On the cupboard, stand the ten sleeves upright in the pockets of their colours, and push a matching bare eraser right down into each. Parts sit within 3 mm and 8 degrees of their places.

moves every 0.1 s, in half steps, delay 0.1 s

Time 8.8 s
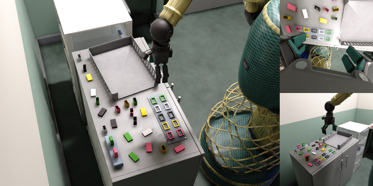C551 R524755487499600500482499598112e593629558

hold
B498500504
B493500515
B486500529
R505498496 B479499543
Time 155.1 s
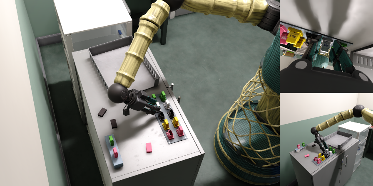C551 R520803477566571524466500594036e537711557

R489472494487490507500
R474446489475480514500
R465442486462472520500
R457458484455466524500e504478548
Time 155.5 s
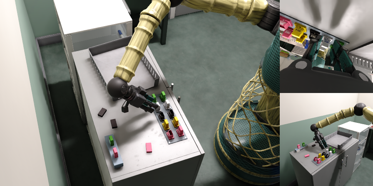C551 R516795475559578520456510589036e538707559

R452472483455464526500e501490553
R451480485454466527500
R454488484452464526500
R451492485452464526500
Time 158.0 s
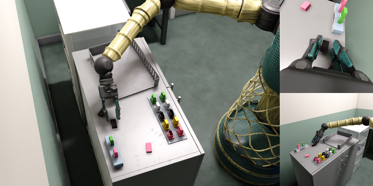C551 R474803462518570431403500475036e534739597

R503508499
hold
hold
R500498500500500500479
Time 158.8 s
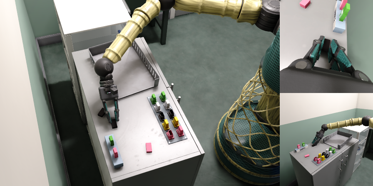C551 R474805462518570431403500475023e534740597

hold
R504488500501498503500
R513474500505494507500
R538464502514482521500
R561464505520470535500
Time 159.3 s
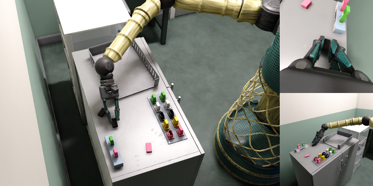C551 R475803462517571432404498473023e535738598

R575464508525464543500
R578466508526462544500e511440513
R578470508528462545500e511444506
R580474507528462545500
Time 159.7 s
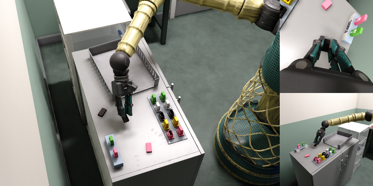C551 R490795464508585448418476449023e537725602

R580474507527460546500
R580476507527460546500
R579480509528462545500e510450490
R581486510528462545500
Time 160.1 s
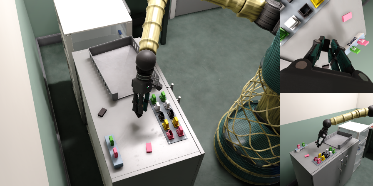C551 R507790467488593465448464423023e539713602

R581492510528462545500
R581494510528462545500e509454475
R581498510526462544500e508460468
R580504511526462544500e507460458
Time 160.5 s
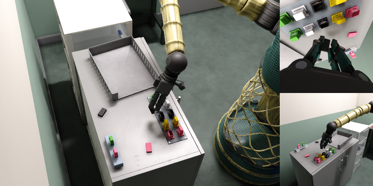C551 R524788469463590477485470406023e542702598

R578510510528462545500e505460448
R578514510526464544500e505464439
R565514510521470536500e504474441
R547512509515478526500
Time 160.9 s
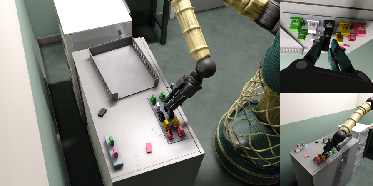C551 R541790472440577479520489403023e543694588

R525510504509488514500
R507508499
R501504498
R500502500500500500500
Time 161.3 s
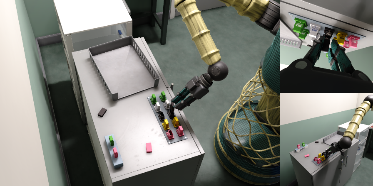C551 R548792473433571478531500405023e543692581

hold
hold
R500506500
R500512500498500499500
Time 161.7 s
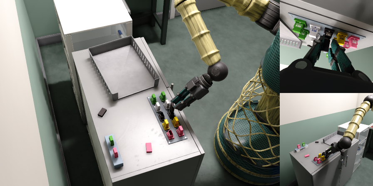C551 R548792473433571478531500405023e543692581

R500514500
R502514501
R502514501
R503512499
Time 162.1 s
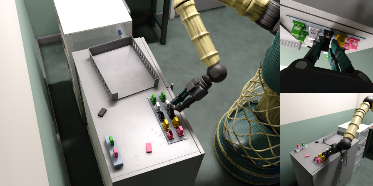C551 R548795473433571477531499405023e543693580

R500508500
R500506500
hold
hold
R500514500
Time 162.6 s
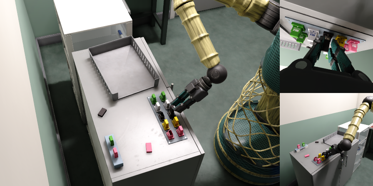C551 R548797473432570477531499405023e542694579

R500524500e492518494
R500534500e490524490
R500540500e491524488
R500532500
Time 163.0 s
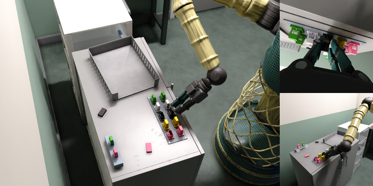C551 R548800473432570477531499405023e541697578

R500518500
hold
hold
R500506500
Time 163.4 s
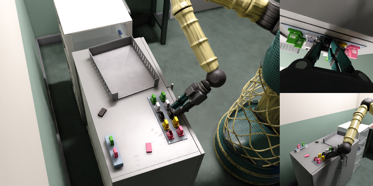C551 R548803473432569477531499405023e541698576

R500498500502500496513
R500498500502500496500
hold
hold
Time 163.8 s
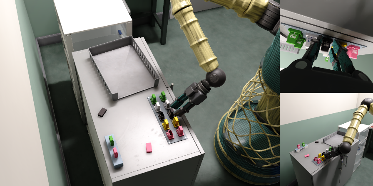C551 R548803473433570477531499405036e541698577

R503498499
hold
hold
hold
R500470500
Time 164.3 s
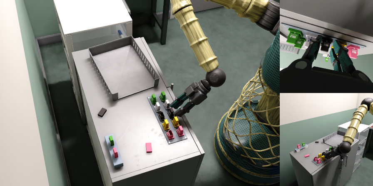C551 R548802473433571477531499405036e541697577

R497442496500496500500e514472528
R485434478500480500500e514476546
R466446461500462500500e514484558
R452462445500448500500e510496562
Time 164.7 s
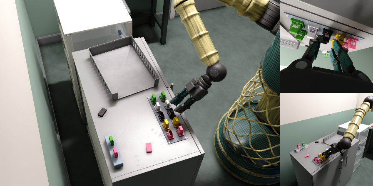C551 R547793471435571473537499407036e543693583

R447478438499438502500e506506556
R444492431499434502500e502510539
R442504430500434500500e500506516
R443514433500436500500
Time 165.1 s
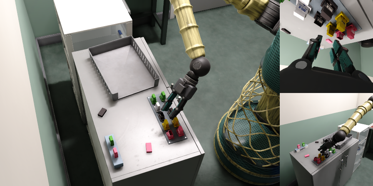C551 R536787458451571449572500431036e544693593

R447518438498440499500
R462514452497454501500
R477506472499472502500
R488506484500484500500e515464456
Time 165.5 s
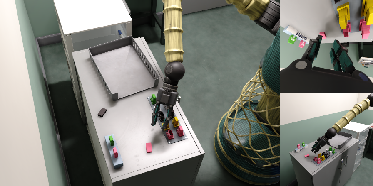C551 R525790445476571434594500467036e546686585

R490506485500486500500e516464454
R487508486500488500500
R483506482499490502500e539436410
R487504482499488502500e554428386
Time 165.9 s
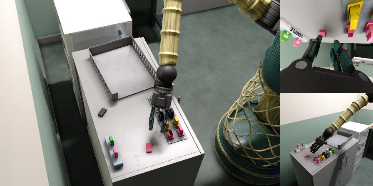C551 R522792442484571431598500478036e551677573

R487502486500486500500e557438390
R488504489503486499500e543462412
R485506485502486501500e527484428
R475512471500474500500e519502410
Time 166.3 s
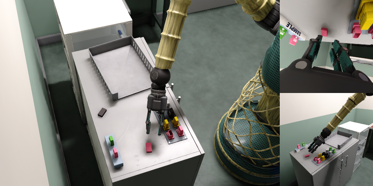C551 R519793438491571430599500488036e562664552

R470516459502464501500
R479514471502474501500
R493506492
hold
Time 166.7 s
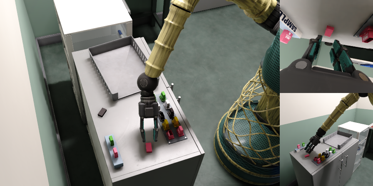C551 R514796431505572430600501508036e565667534

hold
hold
R501500498
R500498500
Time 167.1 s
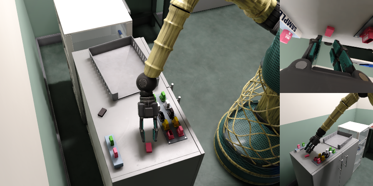C551 R514796431505571430600501508036e565667534

hold
hold
R501522498
R500542500
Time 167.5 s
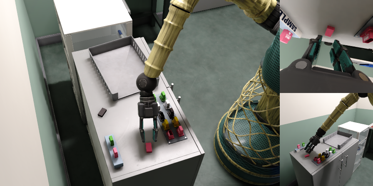C551 R514795431505571430600501508036e565667534

R497546501
R497534501
R502518501
R503506499
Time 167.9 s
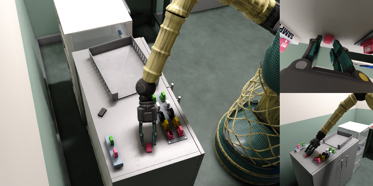C551 R514804431505571430600501508036e560673534

hold
R500502500
R500500500500500500479
hold
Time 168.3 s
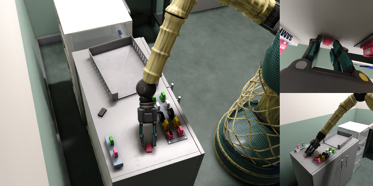C551 R514805431505571430600501508036e560674534

hold
hold
hold
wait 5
R504488502504502497500
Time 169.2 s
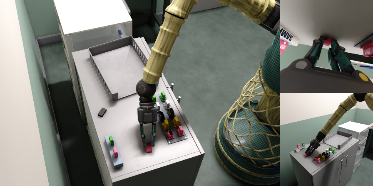C551 R514805431505571430600501508023e560674534

R507476504511508492500e540466464
R514470503524516485500e568452432
R520470504535524478500e589450407
R522472505541528474500e596458397
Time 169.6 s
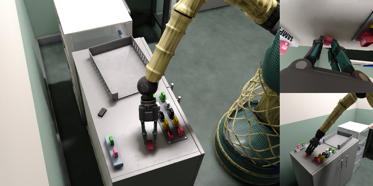C551 R516800432506578438600492499023e567668527

R521474507544530474500e593474395
R520474509545532472500e595492387
R520476509546534470500e592512384
R522480505547534471500e576530393
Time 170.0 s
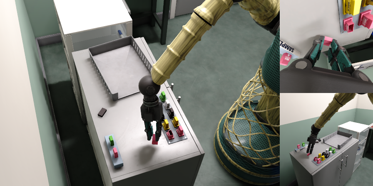C551 R520794434512592463593476471023e587662505

R522482505547532471500e547540416
R520484509547534468500e522546437
R521488511547534468500e506556446
R520492509547534468500e496564452
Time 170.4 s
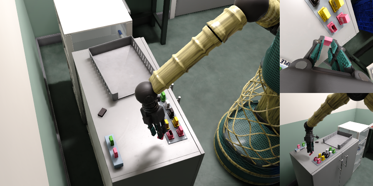C551 R525791436527596491575473440023e599669487

R521496507548534466500e484568462
R522500510548534466500e471572469
R521504511547534468500e465572477
R519508510546532470500e461572484
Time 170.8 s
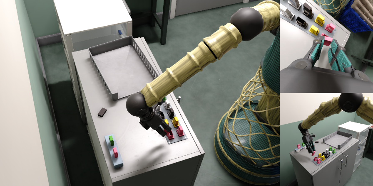C551 R530790438549586514551484416023e597683479

R518510509539528473500
R512510507527520478500
R506508506513510489500
R501506503
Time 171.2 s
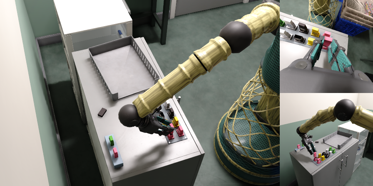C551 R533792440566571523534500406023e590696476

R502502501
hold
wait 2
R500508500502500501500
R500516500504500500500
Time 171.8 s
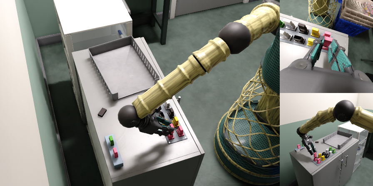C551 R533792440566571523533500406023e589697476

R500516500504500500500
R500512500
R500510500
R502512501
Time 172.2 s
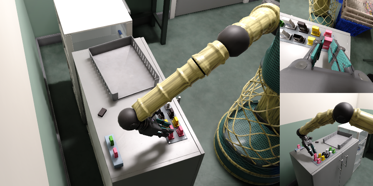C551 R533795440566571525533503406023e589699475

R500510500
hold
hold
R502514501
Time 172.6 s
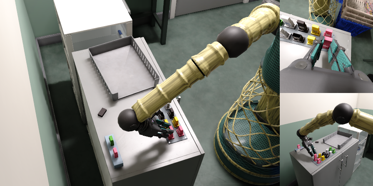C551 R533797440567570525533502406023e588701475

R502524501
R500536500
R502540501
R502532501
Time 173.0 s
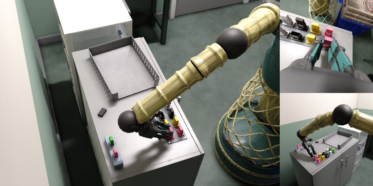C551 R533800440567570525533502406023e587703474

R502518501
hold
hold
R502506501
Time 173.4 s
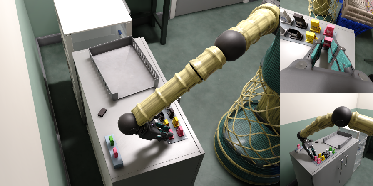C551 R533803440567570525533503406023e586705474

R502498501498500504513
R502496501
hold
hold
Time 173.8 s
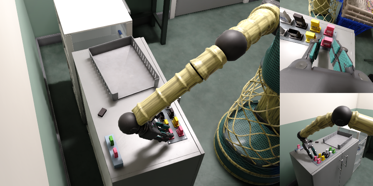C551 R533803440566571525533502406036e587704474

hold
hold
R500484500
R495470502499498502500
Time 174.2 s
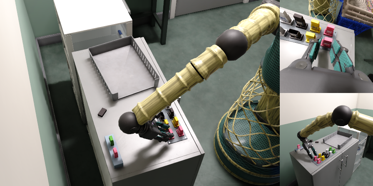C551 R533802440566571525533502406036e588703474

R468466517488492514500
R439470533476484528500e509438525
R419474545466478538500
R409480551463476544500
